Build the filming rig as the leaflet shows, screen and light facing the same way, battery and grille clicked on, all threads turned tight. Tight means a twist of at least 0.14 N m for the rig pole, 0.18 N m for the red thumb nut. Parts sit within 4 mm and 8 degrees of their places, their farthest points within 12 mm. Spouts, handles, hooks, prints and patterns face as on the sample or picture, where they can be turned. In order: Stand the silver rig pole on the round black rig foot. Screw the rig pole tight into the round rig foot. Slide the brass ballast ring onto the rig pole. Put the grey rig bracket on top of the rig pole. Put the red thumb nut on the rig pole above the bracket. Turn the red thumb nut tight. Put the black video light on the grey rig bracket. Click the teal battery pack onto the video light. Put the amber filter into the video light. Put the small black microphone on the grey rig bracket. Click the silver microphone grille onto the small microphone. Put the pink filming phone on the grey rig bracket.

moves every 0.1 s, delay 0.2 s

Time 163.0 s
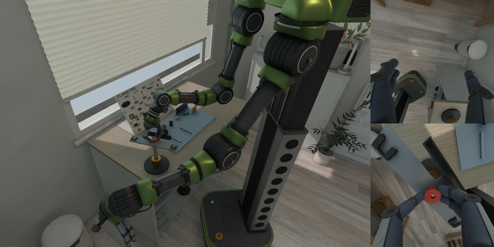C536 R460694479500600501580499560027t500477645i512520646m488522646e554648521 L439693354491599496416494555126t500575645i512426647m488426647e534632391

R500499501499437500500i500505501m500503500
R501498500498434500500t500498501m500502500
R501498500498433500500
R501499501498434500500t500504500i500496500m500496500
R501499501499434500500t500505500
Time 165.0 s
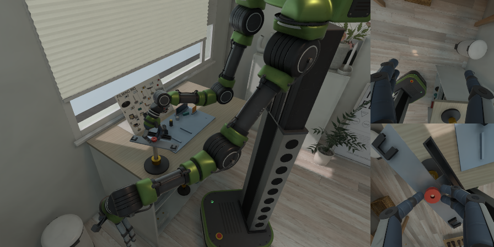C536 R460695479500600501572499570033t500474645i512525646m488524645e553648521 L439693354491599496416494555126t500575645i512426647m488426647e534632391

R501498500498433500500
R501499501498433500500t500505500i500495500m500496500
R501499501499434500500t500505500i500495500
R502499501499446499500t500505500i500495500m500495500
R502498500499468499500t500501500i500499500m500499500
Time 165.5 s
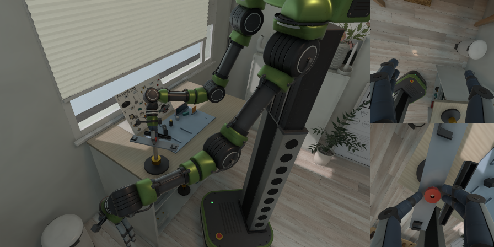C536 R460695479499600501471499596034t500474645i512525647m488525646e538643519 L439693354491599496416494555126t500575645i512426647m488426647e534632391

R502498501500487499500t500508497i500494498m500494498
R501499501500497500500t500517494i500487496m500488496
Rt500522491i500483494m500483495
Rt500519493i500485495m500487496
Rt500517493i500486495
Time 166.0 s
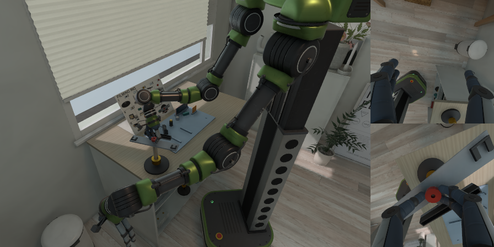C536 R461695479499600500437500578024t500479644i512520646m488520645e534641517 L439693354491600496416494555126t500575645i512426647m488426647e534632391

Rt500516494i500488496m500489497
R501499502500504500500t500514495i500489497m500491497
R500499502500522500500t500513496i500490497
R500499502500544500500t500512496m500492498
R500499501500560500500i500491497
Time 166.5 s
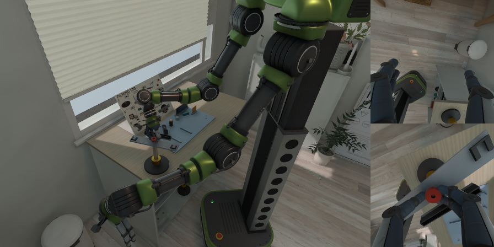C536 R461695478499600500440499580023t500480644i512519646m488519646e534641517 L439693354491600496416494555126t500575645i512426647m488426647e534632391

R500499502500566500500t500511496i500492498m500493498
R500500502500567501500i500493498
R500500502500567501500t500508498i500495499m500495499
R500500502500566501500t500503499i500498499m500498499
R500500502500562501500t500499500i500501500m500501500
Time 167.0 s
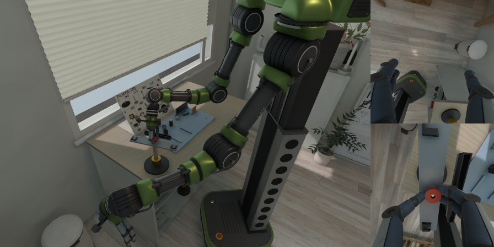C536 R460695478500600501525499597023t500479645i512519646m488520646e546646521 L439693354491600496416494555126t500575645i512426647m488426647e534632391

R500499502500543501500t500498500i500502500m500502500
R500499501500519501500t500497500i500504500m500503500
R501499501500485500500t500496500i500505500m500504500
R502499500500458500500t500496500i500506500m500505500
R502499501499441500500t500497500
